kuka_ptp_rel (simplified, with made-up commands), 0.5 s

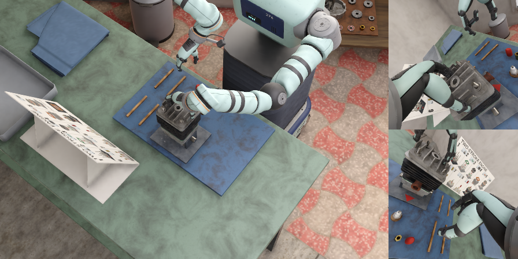R joints 132 57 -92 125 -130 107 -100, 454 -89 213, 1 0 -100, 94 -34 1, 34, tips 13 6 105, 13 67 105, 5 37 62. L joints 92 20 -16 55 118 -125 -1, 609 13 225, 0 -1 -100, 0 100 -1, 73, tips 13 4 104, 17 -82 105, 4 -83 105. Torso joints 177. Base. Camera 1277 623 1719, -37 -31 -87, -62 79 -2

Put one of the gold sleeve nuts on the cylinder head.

R: PTP_REL {A1 -6.22, A2 -17.68, A3 -3.52, A4 0.49, A5 -6.90, A6 4.71, A7 22.24}
R: GRIP(18.6)
R: SET_thumb({thumb_x -0.3, thumb_y 9.3, thumb_z -0.9})
R: SET_index({index_x 0.0, index_y -8.0, index_z -0.8})
L: PTP_REL {A1 1.70, A2 6.81, A3 -1.42, A4 6.66, A5 4.45, A6 -1.50, A7 12.61}
L: GRIP(80.2)
L: SET_thumb({thumb_x -0.1, thumb_y 3.9, thumb_z 0.0})
L: SET_index({index_x 0.0, index_y -2.6, index_z 0.4})
L: SET_middle({middle_x -1.0, middle_y -2.9, middle_z 0.1})
